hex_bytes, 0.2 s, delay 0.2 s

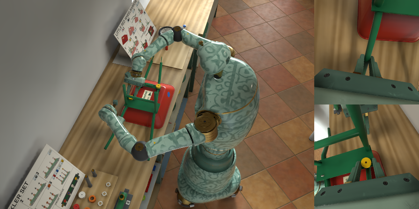R -148 1433 1119, -22 76 -61, -94 1 35, 33. L -217 1494 968, 15 94 31, 90 0 -43, 15. Base. Camera 2391, 0 80 59, 100 0 0

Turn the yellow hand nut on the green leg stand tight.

803814809A547F653EB2E800800800800800800FF4800800800
